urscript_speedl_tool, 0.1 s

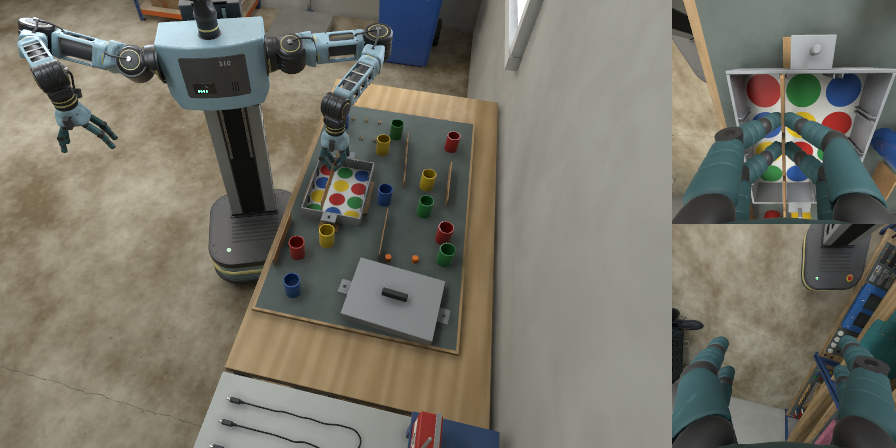R -707 904 980, 0 100 0, 99 0 13, 112, tips 19 -66 131, 19 66 131, -19 66 131, -19 -66 131. L 2 1049 1044, -1 100 -4, 97 0 -25, 0, tips 19 6 131, 19 -8 131, -19 -7 131, -19 7 130. Base. Camera 1135, 1 80 61, 100 -1 0

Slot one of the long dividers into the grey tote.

speedl(in_tool([0.000, 0.000, 0.000, 0.00, 0.00, 0.00]), a=5) # right
rq_move(0) # right
set_thumb([0.000, 0.000, 0.000]) # right
set_index([0.000, 0.000, 0.000]) # right
set_middle([0.000, 0.000, 0.000]) # right
set_ring([0.000, 0.000, 0.000]) # right
speedl(in_tool([-0.012, 0.001, 0.044, 0.02, 0.07, 0.03]), a=5) # left
rq_move(255) # left
set_thumb([0.000, 0.000, 0.000]) # left
set_index([0.000, 0.000, 0.000]) # left
set_middle([0.000, 0.000, 0.000]) # left
set_ring([0.000, 0.000, 0.000]) # left
set_base([0.000, 0.000, 0.00])
